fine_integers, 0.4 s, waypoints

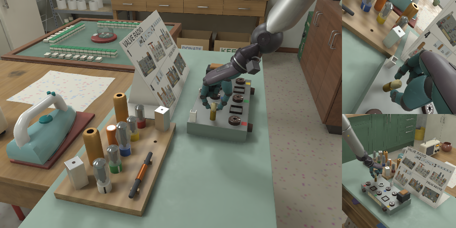R 518 -171 100, 0 0 -100, 100 -1 0, 10, tips 14 30 123, 18 65 124, 7 45 70, -10 41 63, -21 41 56. Base. Camera 476 513 525, 21 -80 -56, -97 -24 -1
51775,-17121,10035,22241,22129,21,1008,1370,2993,12332,1809,6521,12437,652,4482,6955,-1021,4109,6267,-2138,4080,5648,0,0,0

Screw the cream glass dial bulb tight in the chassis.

51801,-17135,10046,22214,22157,14,0,570,4185,12321,2601,5370,12370,649,4475,6957,-1026,4109,6284,-2136,4084,5598,6,0,4
